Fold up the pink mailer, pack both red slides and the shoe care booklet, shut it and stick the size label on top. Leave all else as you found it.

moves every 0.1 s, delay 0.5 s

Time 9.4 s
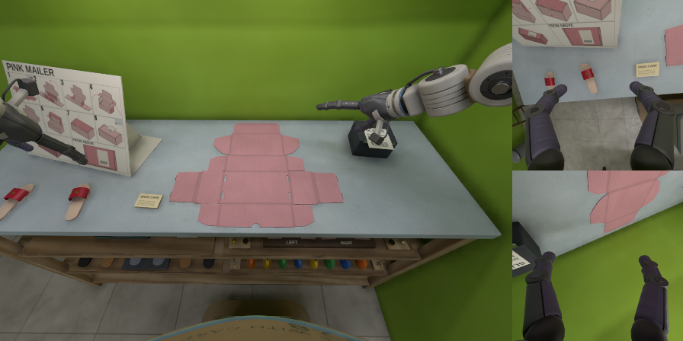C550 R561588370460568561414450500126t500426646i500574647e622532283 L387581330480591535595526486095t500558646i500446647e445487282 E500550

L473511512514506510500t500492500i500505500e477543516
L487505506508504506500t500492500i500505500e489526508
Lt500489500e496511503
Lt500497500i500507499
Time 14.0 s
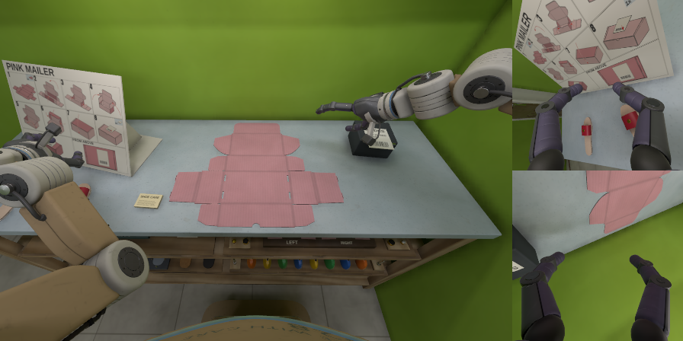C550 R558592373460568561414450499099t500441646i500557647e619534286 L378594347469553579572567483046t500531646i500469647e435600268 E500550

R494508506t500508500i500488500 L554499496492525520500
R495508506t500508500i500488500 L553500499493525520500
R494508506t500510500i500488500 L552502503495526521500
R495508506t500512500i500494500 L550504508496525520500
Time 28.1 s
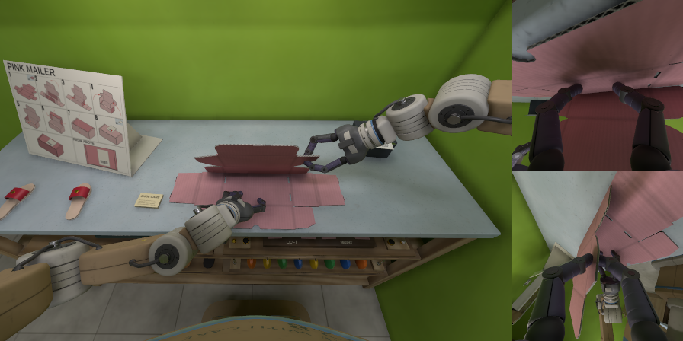C550 R536603342432571516533549419000t500487644i500500644e616531289 L496628331528566570407500538046t500531646i500469646e415596272 E500550

R501498527476516521500
R501500528476517521500
R501503531475516521500
R501505531476514519500 Lt500501500
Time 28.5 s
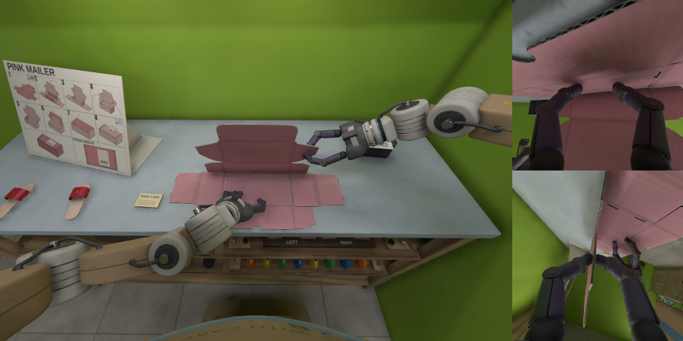C550 R536601348419557514505531405000t500486644i500500643e617540289 L496628331528566570407500538046t500531646i500469646e415596272 E500550

R501504520484509513500t500519491i500476484
hold
R501498501
hold
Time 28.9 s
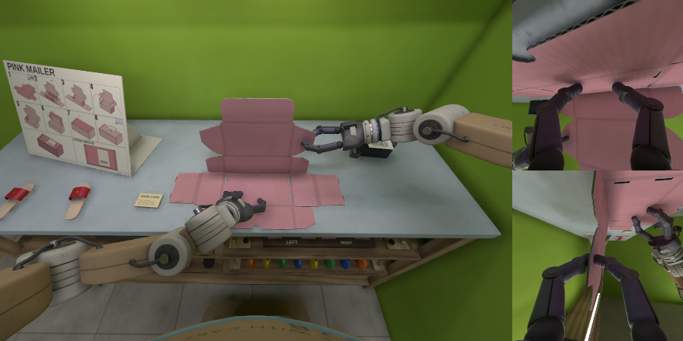C550 R536600359408536517480494402000t500486645i500499643e611552291 L496628331528566570407500538045t500531646i500469647e415596272 E500550

Rt500515493i500482488
R501499503498501501500t500505498i500493497
R501500506496501502500t500499500i500501500
R504499504t500497500i500503500
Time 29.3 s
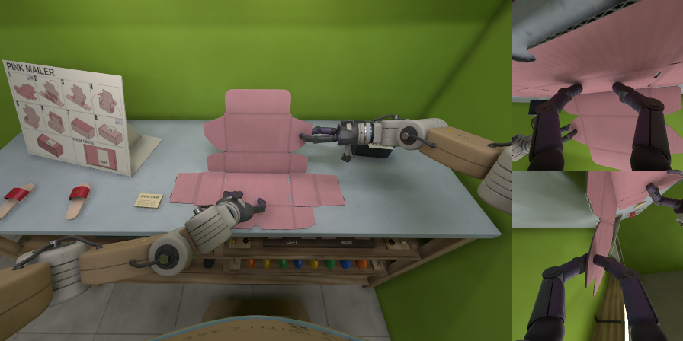C550 R536602367405524522471467410000t500486645i500499643e602560294 L496628330528566570407500538046t500531646i500469646e415596272 E500550

R510498500499501500500t500496500i500505500
R525497497t500485500i500523501
R535497495t500487501i500522503 Li500496502
R525498496t500494501 Le496495505
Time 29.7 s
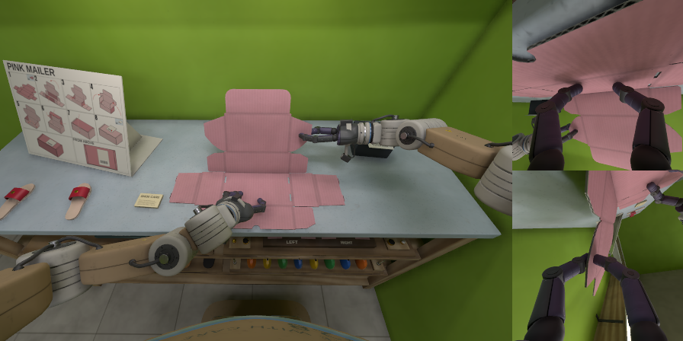C550 R536602369405523522471465411000t500485645i500500643e601560294 L496628331528566570407500538046t500531646i500469646e415596272 E500550

Rt500503501 Le493486515
R499499499t500504500i500503501 L498508498e493482519
Le496482519
Ri500501500 Li500494501e498481519
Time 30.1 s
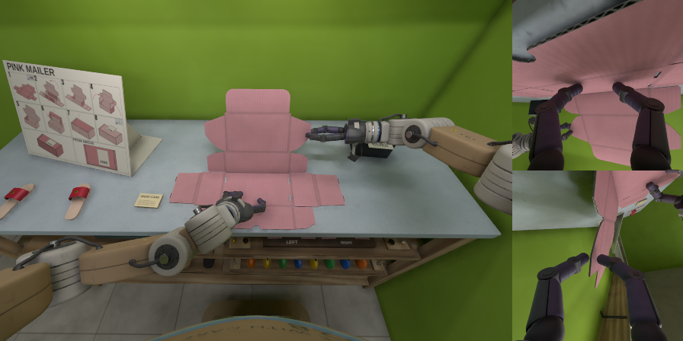C550 R544601369405523522470463412020t500475645i500512644e601560295 L496628331528566570407500538046t500531646i500469646e415596272 E500550

Ri500501500 Le501480519
Le505478520
R499498498 Le508476521
Li500494502e511474522
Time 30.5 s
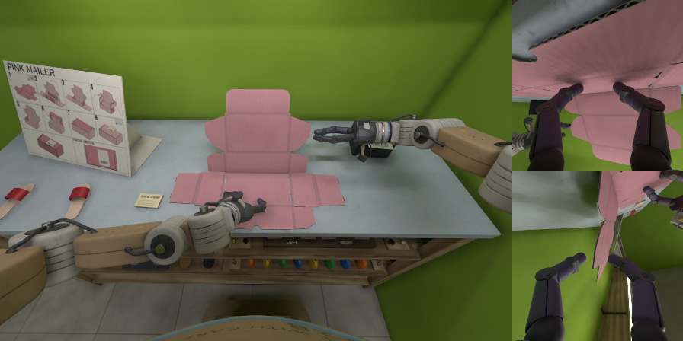C550 R548602369405523522470463412033t500474646i500524646e602560294 L496629330528566570407500538045t500532646i500470647e413591278 E500550

Le515471522
L499508498498501501500e518469521
R499499496 L498507498i500493502e519469518
R500499486503501495500 L498503500e513480511
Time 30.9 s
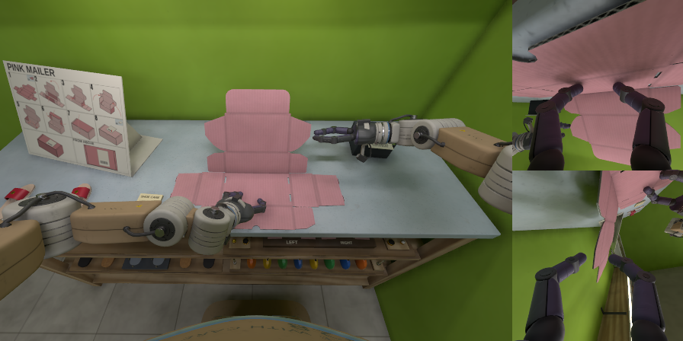C550 R548602369405523522470463412033t500475646i500525646e602560294 L496629330528565570407500537046t500532646i500470646e413581287 E500550

R502498476507502491500 L498500501498501502500t500500501e505493503
R503496469508503489500e544493469 L499496501498501502500e501498501
R502496468508502488500e536495470 L499492502e500499500
R499499460511502483500 L499484507499501501500i500498500e499495502
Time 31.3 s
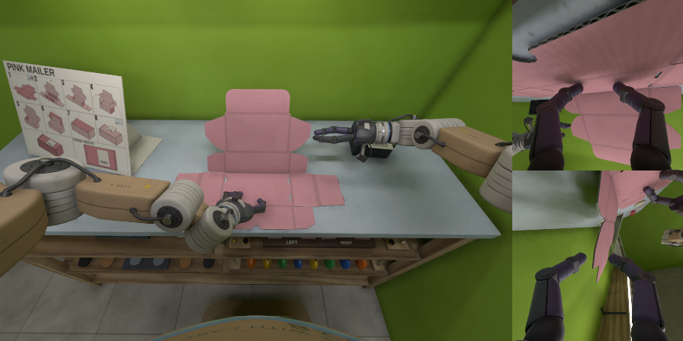C550 R548601368405523522470463412033t500475646i500525646e602560294 L496629330529565570407500538046t500532646i500470647e418569296 E500550

R494502450513502479500 L498476511498503501500t500500499i500504498
R486505443513501476500 L498471516497503502500i500505498
R476511443513500474500 L497471520497503502500i500504499
R469515445513499472500 L498471523497504501500
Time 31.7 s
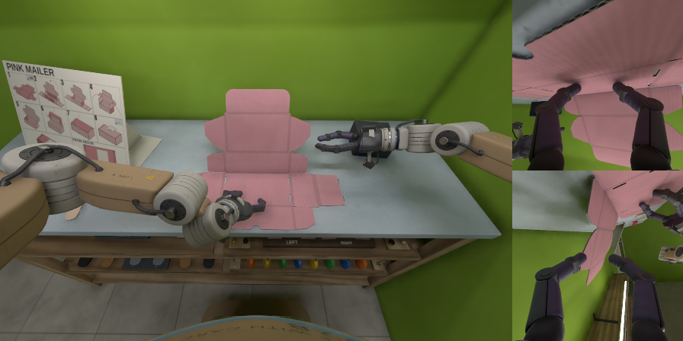C550 R549602359410532528463475410034t500475646i500525646e617557284 L495628331529567568408500539050t500532647i500465648e420564298 E500550

R466517446511499471500 L497472524497504501500
R466516451510498472500 L498474522498504501500
R470514462507497477500e456500552 L498478517498503501500
R471514467505497479500e433490565 L498480515498502501500
